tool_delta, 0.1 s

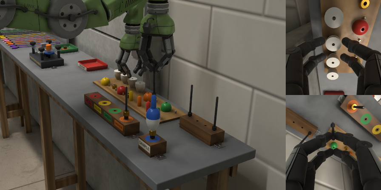R 46 318 1056, 1 100 0, -94 1 35, 1, tips 19 -9 147, 18 9 147, -18 6 146, -18 -7 146. L -30 439 1365, 0 100 1, -85 0 -52, 30, tips 18 23 147, 18 -23 146, -18 -23 146, -18 23 146. Base. Camera 500, 1 36 93, 100 -2 0

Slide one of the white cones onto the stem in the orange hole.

R501555510499500500499t500506497i500491496m500494497r500505498 L500500500500500500501t500500500i500500500m500500500r500500500 B500500500
